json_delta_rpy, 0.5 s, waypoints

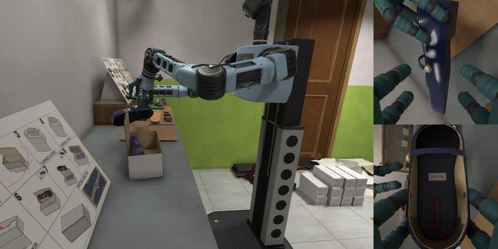R 566 -121 144, -7 94 -32, 24 -30 -93, 59, tips 18 -35 131, 19 40 131, -19 35 131, -19 -31 131. L 585 -40 212, 34 -41 -84, -58 62 -53, 56, tips 19 36 131, 19 -36 131, -19 -35 131, -19 36 131. Base. Camera 514 993 381, -14 -95 -26, -99 14 4

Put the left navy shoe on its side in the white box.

{"right": {"position": {"x": -0.4, "y": -0.1, "z": 0.5}, "rotation": {"roll": 0.1, "pitch": -0.1, "yaw": 0.0}, "grip": 0.39, "thumb": {"thumb_x": 0.4, "thumb_y": 16.4, "thumb_z": -3.5}, "index": {"index_x": -1.0, "index_y": -27.0, "index_z": -5.0}, "middle": {"middle_x": -1.0, "middle_y": -26.0, "middle_z": -6.0}, "ring": {"ring_x": -1.0, "ring_y": 24.0, "ring_z": -6.0}}, "left": {"position": {"x": 16.7, "y": -20.5, "z": -45.5}, "rotation": {"roll": -0.4, "pitch": 0.1, "yaw": 0.0}, "index": {"index_x": 0.0, "index_y": -0.3, "index_z": 0.0}, "middle": {"middle_x": 0.0, "middle_y": -0.3, "middle_z": 0.0}, "ring": {"ring_x": 0.0, "ring_y": -0.4, "ring_z": 0.0}}, "base": {"forward": 0.0, "left": 0.1, "turn_left": 0.0}}
